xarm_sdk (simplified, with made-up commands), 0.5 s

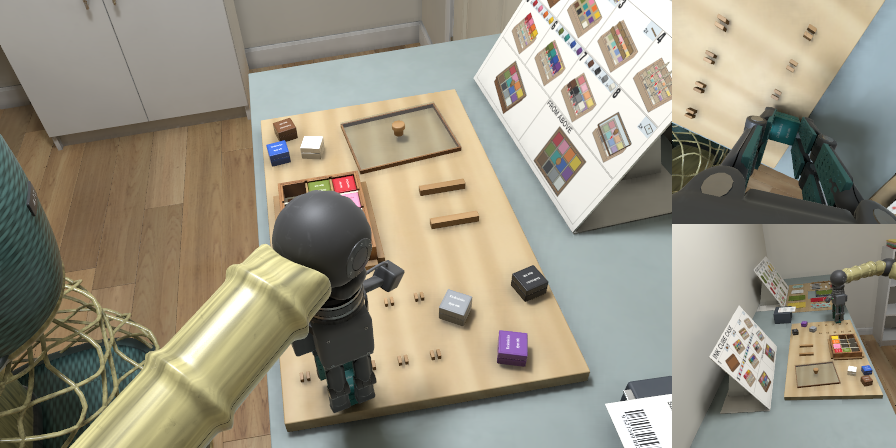R 563 -487 58, -1 0 -100, 4 -100 0, 32. Camera 499 -866 691, 15 69 -71, 95 -30 -10
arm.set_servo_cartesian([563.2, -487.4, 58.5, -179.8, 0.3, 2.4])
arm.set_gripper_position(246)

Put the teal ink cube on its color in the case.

arm.set_servo_cartesian([562.5, -487.0, 80.7, -179.8, 0.3, 2.4])
arm.set_gripper_position(2)
